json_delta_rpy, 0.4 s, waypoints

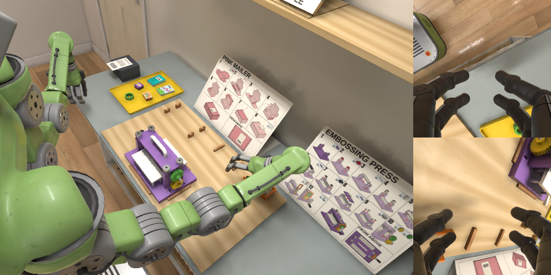R 613 -134 96, -19 57 -80, -39 71 59, 77, tips 18 -47 147, 18 46 147, -18 46 146, -18 -46 147. L 301 554 114, 0 -1 -100, 50 87 -1, 34, tips 19 25 147, 18 -25 147, -18 -25 147, -18 25 146. Base. Camera 120 -441 895, 47 48 -74, 78 -62 9

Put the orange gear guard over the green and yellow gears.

{"right": {"position": {"x": 52.7, "y": -40.3, "z": -0.5}, "rotation": {"roll": -18.4, "pitch": -15.9, "yaw": 32.4}, "thumb": {"thumb_x": 0.0, "thumb_y": -0.3, "thumb_z": 0.0}, "index": {"index_x": 0.0, "index_y": 0.2, "index_z": 0.0}, "middle": {"middle_x": 0.0, "middle_y": -0.4, "middle_z": 0.0}, "ring": {"ring_x": 0.0, "ring_y": -0.6, "ring_z": 0.0}}, "left": {"position": {"x": 0.1, "y": 0.0, "z": -0.1}, "rotation": {"roll": -0.1, "pitch": 0.0, "yaw": 0.0}, "index": {"index_x": 0.0, "index_y": 0.1, "index_z": 0.1}, "middle": {"middle_x": 0.0, "middle_y": -0.1, "middle_z": -0.1}, "ring": {"ring_x": 0.0, "ring_y": 0.1, "ring_z": -0.1}}}
